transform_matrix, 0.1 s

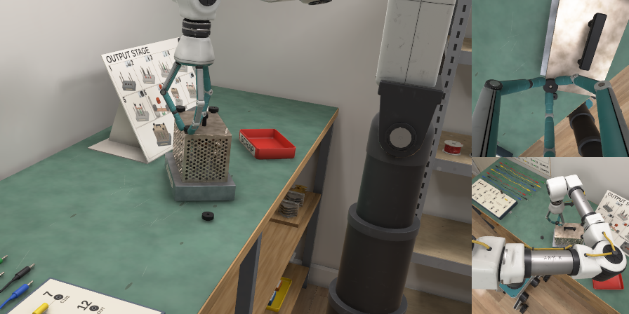R 447 -182 172, 0 0 -100, -98 -21 0, 18, tips 0 -15 198, 14 7 198, -15 6 198. Base. Camera 8 906 560, 27 -89 -36, -94 -32 9
matrix: 0.210 -0.978 0.004 0.447 -0.978 -0.210 -0.001 -0.182 0.002 -0.003 -1.000 0.172; gripper: 0.018; thumb: 0.000 -0.015 0.198; index: 0.014 0.007 0.198; middle: -0.015 0.006 0.198
base: 0.000 0.000 0.000

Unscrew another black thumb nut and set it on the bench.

matrix: 0.727 -0.687 0.003 0.446 -0.687 -0.727 0.002 -0.184 0.000 -0.003 -1.000 0.173; gripper: 0.004; thumb: 0.000 0.006 0.190; index: -0.011 -0.011 0.185; middle: 0.017 -0.003 0.185
